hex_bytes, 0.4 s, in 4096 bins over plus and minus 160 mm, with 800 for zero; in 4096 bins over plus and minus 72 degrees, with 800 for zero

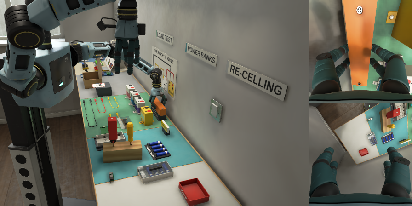R -77 206 728, 0 100 0, 10 0 100, 112, tips 19 -66 131, 19 66 131, -19 66 131, -19 -66 131. L 45 689 1451, 10 99 3, -94 10 -34, 41, tips 19 28 131, 19 -29 131, -19 -29 131, -19 29 131. Base. Camera 762, 1 42 91, 100 -3 0

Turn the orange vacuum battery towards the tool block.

800800800800800800000800800800800800800800800800800800800800800800800800800D1F80068274D800A366BC800A346BD8005CF6C4800800800
